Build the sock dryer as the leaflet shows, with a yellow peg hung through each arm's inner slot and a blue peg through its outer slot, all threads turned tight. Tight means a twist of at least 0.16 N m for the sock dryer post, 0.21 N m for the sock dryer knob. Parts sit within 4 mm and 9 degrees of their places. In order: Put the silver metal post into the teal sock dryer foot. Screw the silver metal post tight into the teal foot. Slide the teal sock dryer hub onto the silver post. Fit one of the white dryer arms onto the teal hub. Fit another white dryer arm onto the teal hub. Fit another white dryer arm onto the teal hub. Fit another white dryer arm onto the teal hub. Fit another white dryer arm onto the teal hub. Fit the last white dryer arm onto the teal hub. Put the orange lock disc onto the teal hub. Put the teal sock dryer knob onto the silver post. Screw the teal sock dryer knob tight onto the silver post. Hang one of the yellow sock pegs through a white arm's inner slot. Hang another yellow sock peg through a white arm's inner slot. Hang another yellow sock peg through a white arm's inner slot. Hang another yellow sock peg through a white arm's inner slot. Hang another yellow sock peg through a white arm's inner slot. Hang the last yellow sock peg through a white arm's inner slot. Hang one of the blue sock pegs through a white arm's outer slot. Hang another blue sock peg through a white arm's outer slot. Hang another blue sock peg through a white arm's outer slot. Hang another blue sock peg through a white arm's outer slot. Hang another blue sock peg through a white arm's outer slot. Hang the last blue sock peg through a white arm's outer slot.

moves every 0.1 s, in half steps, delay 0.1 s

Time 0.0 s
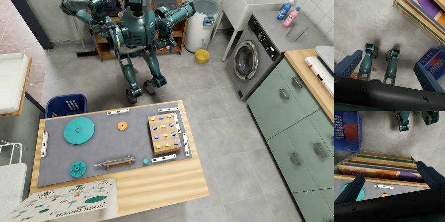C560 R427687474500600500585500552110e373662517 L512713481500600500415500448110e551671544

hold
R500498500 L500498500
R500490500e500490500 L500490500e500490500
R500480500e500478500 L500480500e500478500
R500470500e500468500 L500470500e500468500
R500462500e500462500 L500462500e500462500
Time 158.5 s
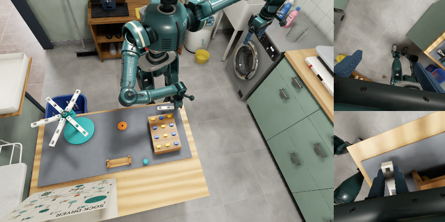C560 R536756407500600500508500400019e468689380 L631656458500600500419500441110e630628529

R430428440502548499500
R414432431500558500500
R405440431501564502500
R404448433501566502500
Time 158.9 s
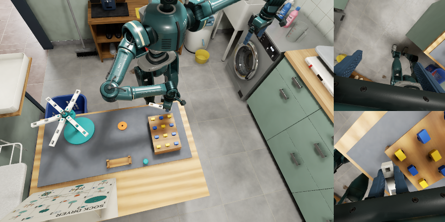C560 R520740393501600500469500405019e448680381 L631656458500600500419500441110e630628529

R401454437501566502500
R397458443500566500500
R397460447500566500500
R395464454501566502500
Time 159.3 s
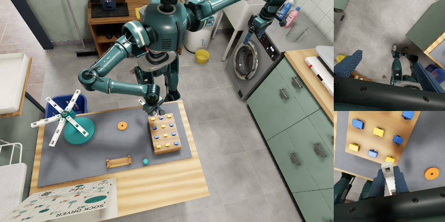C560 R497730379501600501426501433019e425671391 L631656458500600500419500441110e630628529

R395466458501566502500
R393468464498566501500
R390470469498566501500
R388472474501566502500e452484567
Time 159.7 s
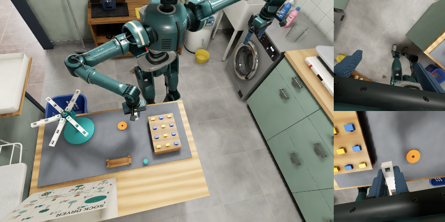C560 R473723370501600500402501478019e409664405 L631656458500600500419500441110e630628529

R388472479503566501500
R386474486500566500500
R384474491500566500500
R382474496500566500500
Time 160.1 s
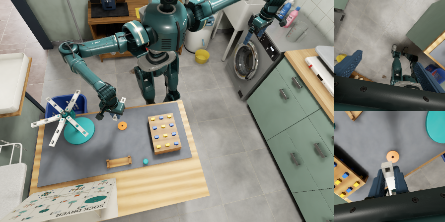C560 R448717366501600500404501530019e399660421 L631656458500600500419500441110e630628529

R382478501501566502500
R381480505501566502500e485496554
R381480509503564501500
R388484515500560500500
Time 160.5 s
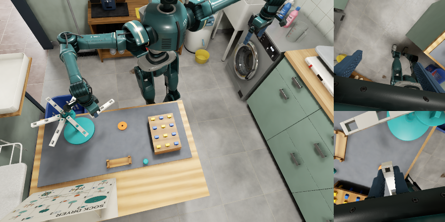C560 R421711366501600500432500573019e395658435 L631656458500600500419500441110e630627529

R399488517500554500500
R425492513501538502500
R454496508501524502500
R478498505
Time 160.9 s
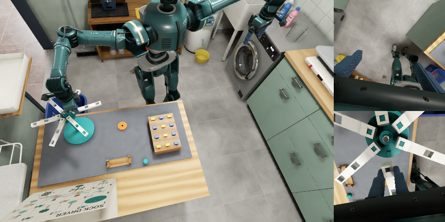C560 R401709369501600500461500592019e393656443 L631656458500600500419500441110e630627529

R494498502500502500500
hold
hold
hold
R497504497
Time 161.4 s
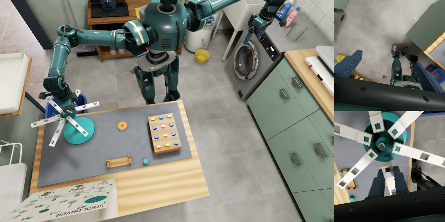C560 R400709369500600500464500593019e393656444 L631656458500600500419500441110e630627529

R494506496
R492506497500502500500
R492506497
R492506497
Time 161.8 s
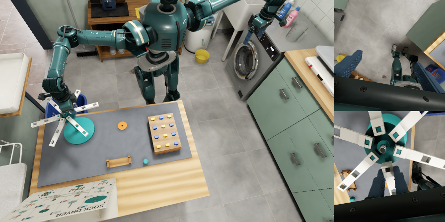C560 R398710369501600500465500594019e393656444 L631656458500600500419500441110e630627529

R495508498
R497510499
R500512500
R500512500
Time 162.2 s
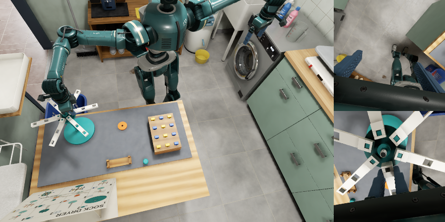C560 R397712368500600500465500594019e393656443 L631656458500600500419500441110e630627529

R500510500e499510498
R500510500
R500510500
R500512500
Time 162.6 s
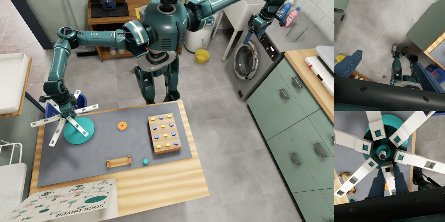C560 R397715368500600500465500594019e393657443 L631656458500600500419500441110e630628529

R500510500500500500512
hold
hold
hold
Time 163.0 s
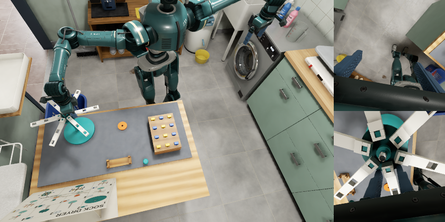C560 R397716368500600500465500594031e393657443 L631656458500600500419500441110e630627529

hold
hold
R504478500500498500500
R507454501500496500540
R512450502500494500540
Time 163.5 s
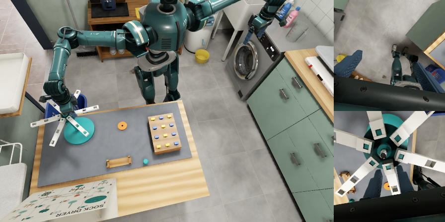C560 R398713368500600500464500593032e393657443 L631656458500600500419500441110e630628529

R516456502500490500540
R520464503500488500500
R522470502500488500500e500502496
R522476502500488500500
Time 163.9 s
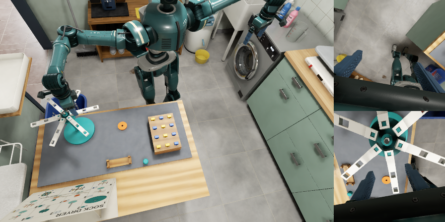C560 R402703369500600500457500590069e393655443 L631656458500600500419500441110e630628529

R523480504500486500500
R523484504502486499500
R522488502500488500500
R522490502500488500500
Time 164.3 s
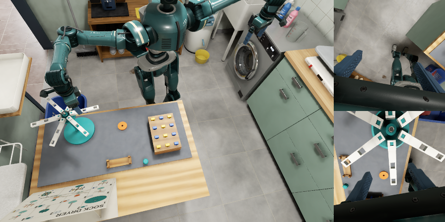C560 R407699369500600500448500585077e394655443 L631656458500600500419500441110e630628529

R521492504500488500500
R523492504500486500500
R522492502500486500500
R522494502500488500500
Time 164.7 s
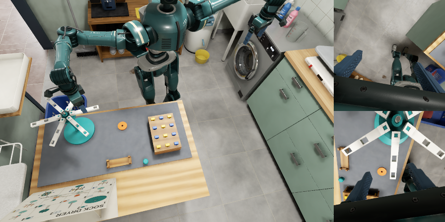C560 R412697370500600500439500580077e394655442 L631656458500600500419500441110e630628529

R522496502500488500500
R523496504500488500500e502488499
R523496504500486500500e503486497
R522496502500486500500e502492495
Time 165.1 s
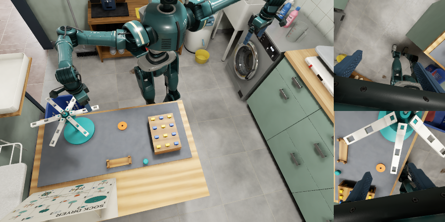C560 R417696371500600500432500573077e394654441 L631656458500600500419500441110e630628529

R524496501499488498500
R522498502500488500500
R523498504500488500500
R523498504500486500500
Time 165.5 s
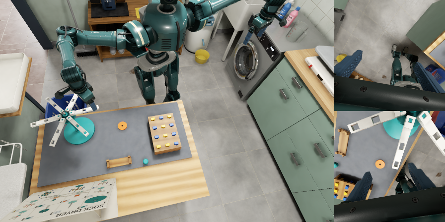C560 R422695371500600500425500566077e394653440 L631656458500600500419500441110e630628529

R522498502500486500500
R522500502500488500500
R522500502500488500500
R522502502500488500500
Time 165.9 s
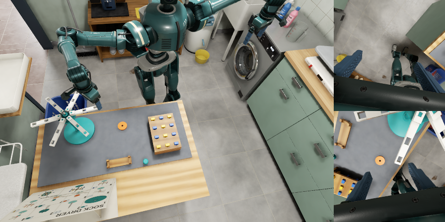C560 R427695372500600500419500558077e395653439 L631656458500600500419500441110e630628529

R523502504500486500500
R523504504500486500500
R522508502500488500500
R522512502502488499500
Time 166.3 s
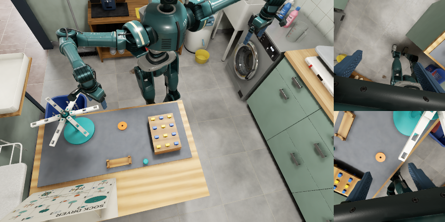C560 R432696372500600500413500550077e395653437 L631656458500600500419500441110e630628529

R523514504502488499500
R523520504500486500500
R522526502500486500500
R522534502500488500500
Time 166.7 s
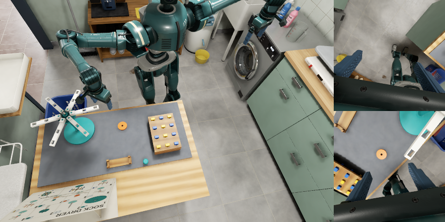C560 R437700373500600500409500540077e395654435 L631656458500600500419500441110e630628529

R522544502500488500500e500508494
R522560502499488498500e503508490
R522572502497488499500e503506490
R522588502500486500500
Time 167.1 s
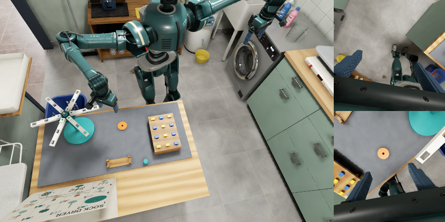C560 R442711373500600500405500532077e396655433 L631656458500600500419500441110e630628529

R522600502500486500500
R522606502500488500500
R522606502498488501500
R520602501498488501500
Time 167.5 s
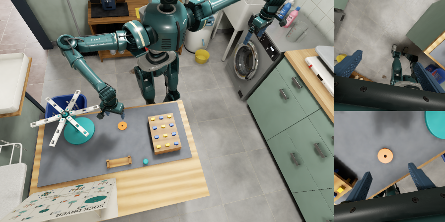C560 R448734374500600501402500522077e397656427 L631656458500600500419500441110e630628529

R518594501500490500500
R513576501500494500500
R509554501497496499500
R504528500
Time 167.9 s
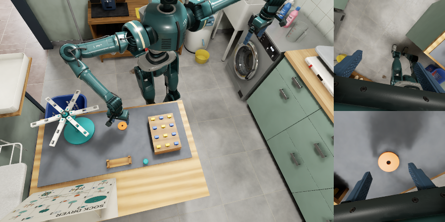C560 R451753375500600501401500515077e402659417 L631656458500600500419500441110e630628529

hold
R500500500500500500500
hold
R500502500
R500512500
R500524500
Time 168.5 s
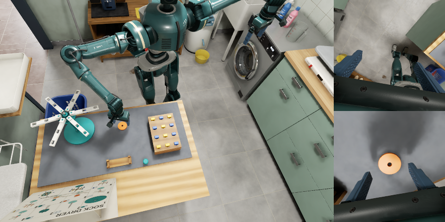C560 R451755375500600500401500515077e402660415 L631656458500600500419500441110e630628529

R499534498
R500540500
R498534501
R500522500
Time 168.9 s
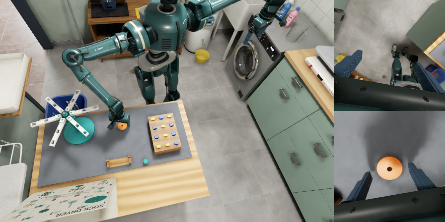C560 R451763375500600500401500514077e404662412 L631656458500600500419500441110e630628529

R500514500
hold
R500502500
R500500500500500500460
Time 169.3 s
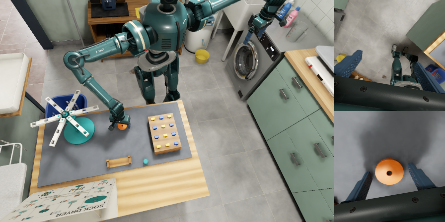C560 R451766375500600500401500514077e405663411 L631656458500600500419500441110e630628529

R500500500500500500460
R500500500500500500460
R500500500500500500460
R500500500500500500460
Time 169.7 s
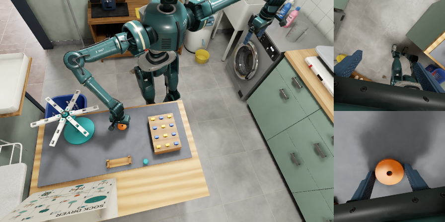C560 R451766375500600500401500514058e405663410 L631656458500600500419500441110e630628529

R500500500500500500490
R500500500500500500490
R500500500500500500490
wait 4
R500470500
R500438500
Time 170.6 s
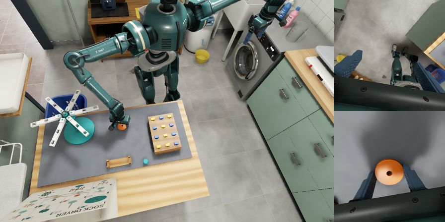C560 R451766375500600500401500514056e405663410 L631656458500600500419500441110e630628529

R500410500e476482542
R501390502
R496374502
R487368501503504501500
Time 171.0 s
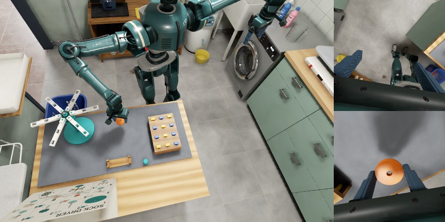C560 R451744375500600499401500515056e400659419 L631656458500600500419500441110e630627529

R469368498503516501500
R446376494502530499500e484492552
R421392491502542499500e485496554
R402412488502552499500e489494548
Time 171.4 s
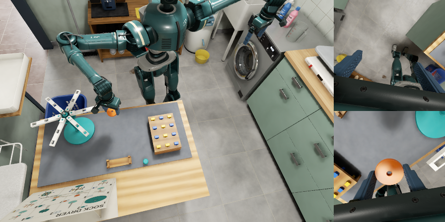C560 R442716373500600500405500530056e396655431 L631656458500600500419500441110e630628529

R394436484500556500500e492492540
R393458485500558500500
R393476485501558502500
R393488487501556502500
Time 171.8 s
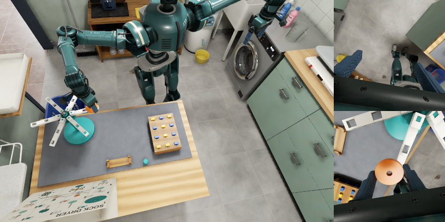C560 R419703370501600500426500568056e394653441 L631656458500600500419500441110e630628529

R400498487500552500500e499498509
R413504488498546501500e499504498
R438506491499534503500
R461506494501522502500
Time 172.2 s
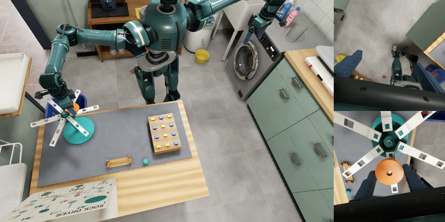C560 R398702367501600500456500590056e394653443 L631656458500600500419500441110e630628529

R481504497501510502500
hold
R500500500
hold
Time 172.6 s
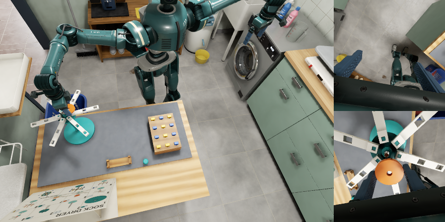C560 R395703367500600500463500593056e394652442 L631656458500600500419500441110e630628529

R497500499
R483500494
R469500489
R465506488
R470510490
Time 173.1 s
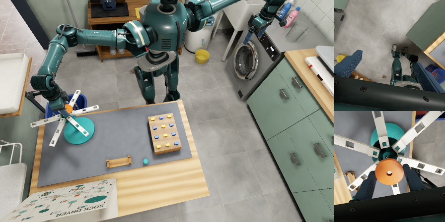C560 R391703366500600500462499593056e394652441 L631656458500600500419500441110e630628529

R483508494
hold
hold
hold
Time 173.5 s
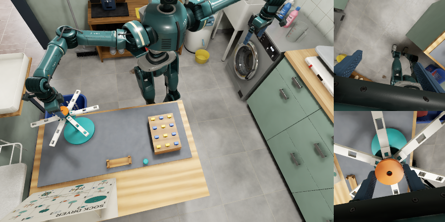C560 R387705364500600500462499593056e395653439 L631656458500600500419500441110e630628529

R500502500
R500506500
R500510500
R500512500
R502512499
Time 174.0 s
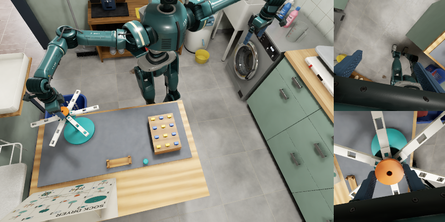C560 R387706364499600500462499593056e395653439 L631656458500600500419500441110e630628529

R502510499
R500510500
R500512500
R500512500
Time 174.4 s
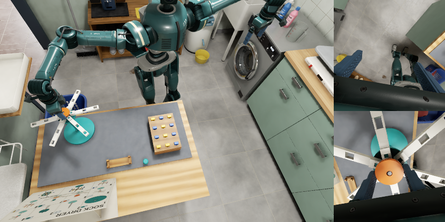C560 R387708364499600500462499593056e394653439 L631656458500600500419500441110e630628529

R500510500
R500508500499500498511
hold
hold
